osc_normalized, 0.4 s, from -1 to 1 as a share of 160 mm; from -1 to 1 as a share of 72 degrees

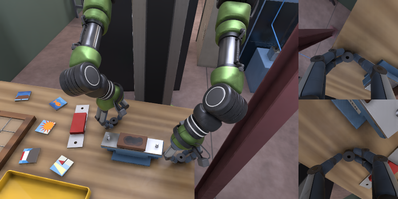R 381 -195 20, 0 0 -100, 60 -80 0, 27, tips 0 -23 145, 12 21 146, -12 22 146. L 531 14 20, 0 0 -100, 24 -97 0, 20, tips 0 19 145, 12 -17 146, -12 -19 146. Base. Camera 788 -119 558, -68 7 -73, 7 100 4

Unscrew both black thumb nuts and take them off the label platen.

[0.000, 0.000, 0.000, 0.000, 0.000, 0.000, 0.42, 0.000, -0.010, 0.000, 0.000, 0.013, 0.000, 0.000, 0.010, 0.000, 0.000, 0.000, 0.000, 0.000, 0.000, 0.000, 0.92, 0.000, 0.000, 0.000, 0.000, 0.000, 0.000, 0.000, 0.000, 0.000, 0.000, 0.000, 0.000]
